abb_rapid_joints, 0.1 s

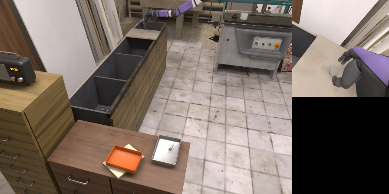R joints 23 49 39 -6 -50 0, 696 -257 76, 0 0 -100, 96 -29 0, 52, tips 15 14 122, 24 81 123, 6 81 123, -8 31 78, -18 32 70. Torso joints 312. Base. Camera -58 2333 1072, 21 -77 -60, -97 -26 -1
MoveAbsJ [23.1,48.7,38.7,-6.0,-50.4,0.0], vmax, fine, tool0;
g_MoveTo 51.6;
Set_thumb [14.8,14.4,122.0];
Set_index [23.7,81.2,122.7];
Set_middle [5.9,80.8,123.1];
Set_ring [-8.4,31.4,78.3];
Set_little [-18.2,32.1,70.3];
Set_torso [311.9];
Set_base [0.0,0.0,0.0];

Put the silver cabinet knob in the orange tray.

MoveAbsJ [23.0,49.2,36.2,-5.6,-48.4,-0.4], vmax, fine, tool0;
g_MoveTo 52.2;
Set_thumb [14.8,14.5,121.7];
Set_ring [-8.4,31.1,77.1];
Set_little [-17.9,32.2,70.7];
